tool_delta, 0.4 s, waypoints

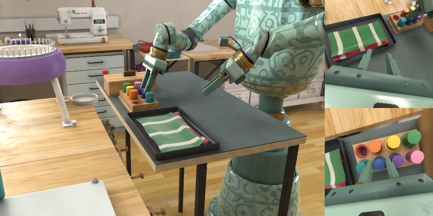R -60 362 1154, -35 93 -13, -36 0 93, 35. L 143 304 969, -69 71 16, 24 1 97, 39. Base. Camera 427, 0 35 94, 100 -1 0

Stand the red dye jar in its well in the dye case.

R507500474 L500500500 B500500500
